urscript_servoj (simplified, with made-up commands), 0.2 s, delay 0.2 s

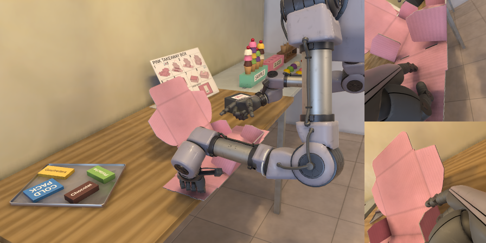R joints -15 25 107 90 -53 7, 383 -172 885, -10 94 -33, 99 8 -9, 74, tips 24 -18 121, 27 113 121, 5 31 75, -10 26 73, -24 25 77. L joints -17 18 109 48 -72 -60, 329 259 770, 0 0 -100, -48 88 0, 0, tips 33 -75 91, 30 -140 101, 5 -40 64, -11 -37 59, -27 -36 55. Torso joints 518. Base. Camera -138 1013 1387, 52 -77 -37, -84 -53 -6
right: servoj([-0.2667, 0.4294, 1.8606, 1.5719, -0.9176, 0.1234])
right: rq_move(57)
right: set_thumb([0.024, -0.018, 0.121])
right: set_index([0.027, 0.113, 0.121])
right: set_middle([0.005, 0.031, 0.075])
right: set_ring([-0.010, 0.026, 0.073])
right: set_little([-0.024, 0.025, 0.077])
left: servoj([-0.2884, 0.3079, 1.9057, 0.8403, -1.2509, -1.0509])
left: rq_move(255)
left: set_thumb([0.033, -0.075, 0.091])
left: set_index([0.030, -0.140, 0.101])
left: set_middle([0.005, -0.040, 0.064])
left: set_ring([-0.011, -0.037, 0.059])
left: set_little([-0.027, -0.036, 0.055])
set_torso([0.518])
set_base([0.000, 0.000, 0.0000])

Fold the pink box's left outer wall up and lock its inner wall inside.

right: servoj([-0.2673, 0.2804, 1.8464, 1.4939, -0.8805, 0.2254])
right: rq_move(52)
right: set_middle([0.005, 0.035, 0.068])
right: set_ring([-0.010, 0.030, 0.066])
right: set_little([-0.024, 0.026, 0.070])
left: servoj([-0.2886, 0.3031, 1.9013, 0.8186, -1.2579, -1.0498])
left: set_index([0.029, -0.131, 0.108])
set_base([0.000, 0.000, 0.0002])
